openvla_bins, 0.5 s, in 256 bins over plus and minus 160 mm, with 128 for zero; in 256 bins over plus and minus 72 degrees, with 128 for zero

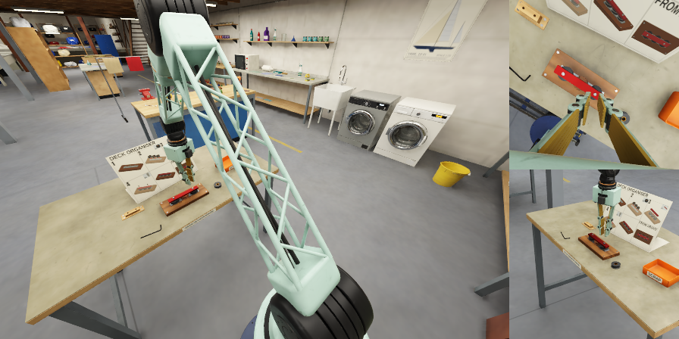R -374 57 974, 0 79 61, 38 -56 73, 20. Base. Camera 769, 0 -79 -61

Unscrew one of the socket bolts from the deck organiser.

129 137 137 129 129 129 29 128 128 128
